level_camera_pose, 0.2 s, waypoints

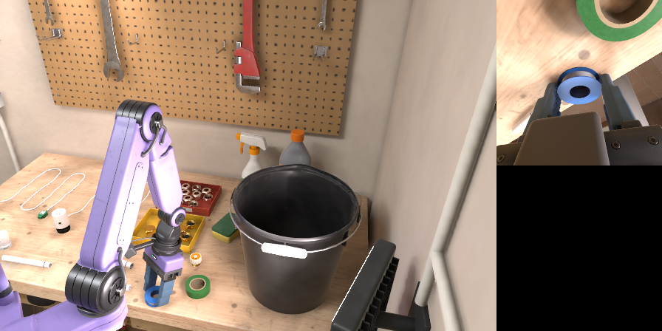R -219 777 684, -23 95 -21, 67 0 -74, 52. Camera 796, 0 52 85, 100 0 0
R445694421477595479567500426052

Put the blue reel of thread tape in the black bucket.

R445690421477595479567500426042
